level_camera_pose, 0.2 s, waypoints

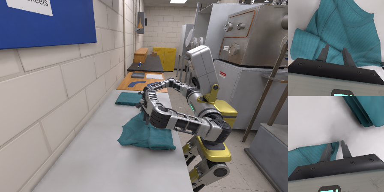R 11 621 1088, -17 98 11, 55 0 84, 31. L 32 539 773, -11 99 -5, -30 1 95, 43. Base. Camera 1501, 2 41 91, 100 -4 0
R503655522483598511555500584031 L508635443489599495470501595043 B500500500

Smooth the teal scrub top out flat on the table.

R503655523483598511554500584031 L507636445491600496459500591043
